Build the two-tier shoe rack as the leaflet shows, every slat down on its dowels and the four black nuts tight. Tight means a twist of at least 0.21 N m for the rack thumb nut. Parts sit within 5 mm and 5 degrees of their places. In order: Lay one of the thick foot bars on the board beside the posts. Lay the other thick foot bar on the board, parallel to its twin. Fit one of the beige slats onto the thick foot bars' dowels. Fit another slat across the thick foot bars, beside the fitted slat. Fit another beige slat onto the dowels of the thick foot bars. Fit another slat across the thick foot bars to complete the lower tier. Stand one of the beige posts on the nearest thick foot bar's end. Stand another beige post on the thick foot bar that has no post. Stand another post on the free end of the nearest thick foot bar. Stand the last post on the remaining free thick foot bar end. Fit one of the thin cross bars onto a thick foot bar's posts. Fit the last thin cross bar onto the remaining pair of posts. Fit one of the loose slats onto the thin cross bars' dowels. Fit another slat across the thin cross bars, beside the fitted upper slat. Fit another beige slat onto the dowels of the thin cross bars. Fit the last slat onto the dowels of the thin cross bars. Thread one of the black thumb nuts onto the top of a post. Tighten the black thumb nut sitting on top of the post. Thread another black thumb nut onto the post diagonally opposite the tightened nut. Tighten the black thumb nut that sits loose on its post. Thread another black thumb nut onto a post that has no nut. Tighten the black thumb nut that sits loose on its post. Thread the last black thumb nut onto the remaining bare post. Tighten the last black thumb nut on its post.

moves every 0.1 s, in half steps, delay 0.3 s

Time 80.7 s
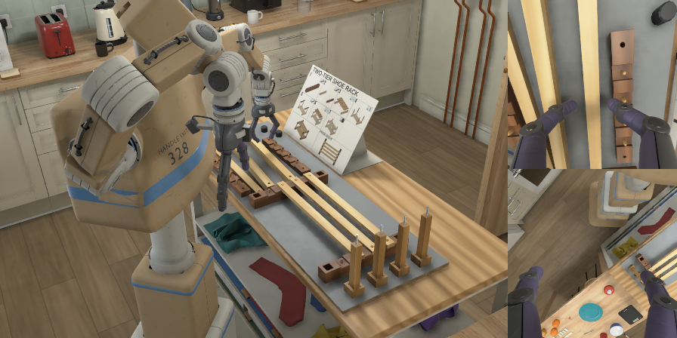C532 R485653495500600500529500596126t500426646i500574647e445585456 L499761735500600500591500541039t500528646i500472647e479649697

L497534497
L497514497
hold
hold
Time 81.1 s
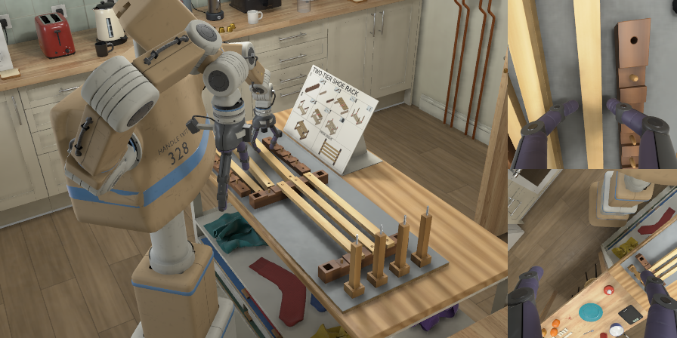C532 R485653495500600500529500596126t500426646i500574647e445585456 L499772735499600499591501541037t500527646i500474647e481663693

hold
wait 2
Lt500494500i500505500
hold
Lt500494500i500505500
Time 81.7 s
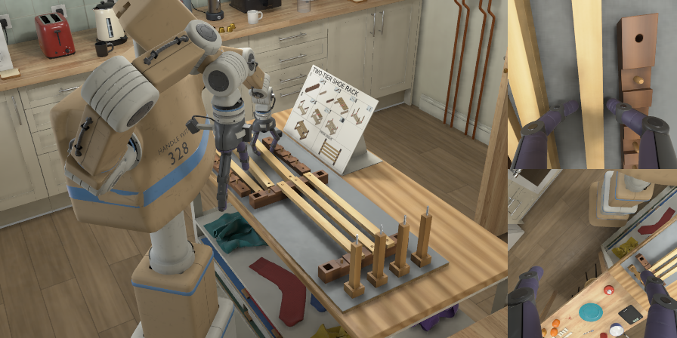C532 R485653495500600500529500596126t500426646i500574647e445585456 L499774735500600500591500541037t500527646i500474647e481666692

L496496499t500494500i500506500
Lt500494500i500505500
Lt500494498i500509497
Lt500482492i500527488
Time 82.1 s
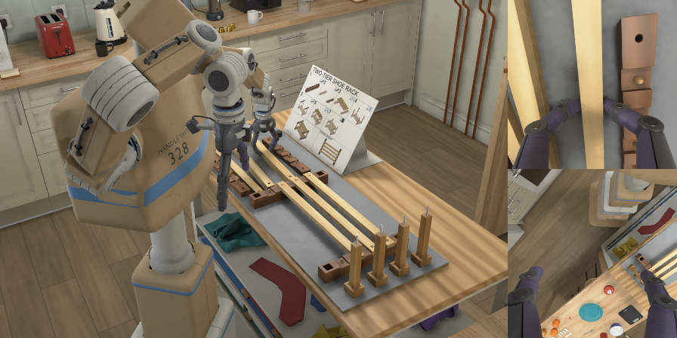C532 R485653495500600500529500596126t500426646i500574647e445585456 L499774735500600500591500541026t500521647i500479647e481666692

Lt500471484i500542475
L497488497t500468481i500546470
L497476497t500468482i500546470
L501458490
L504440476500498500500i500547470
L507442450
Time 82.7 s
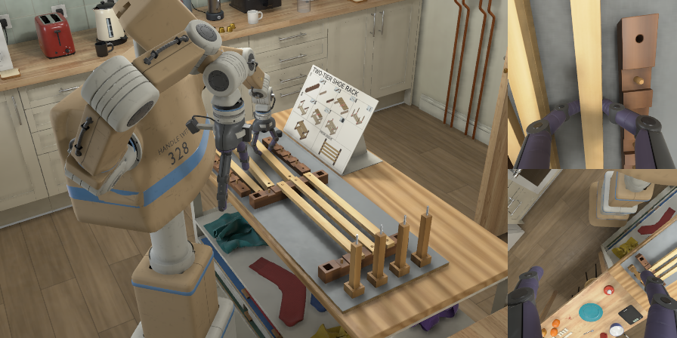C532 R485653495500600500529500596126t500426646i500574647e445585456 L499774735500600500591500541021t500518645i500480646e481665692

L512462417
L520480395
L522492389498498499500
L523496387
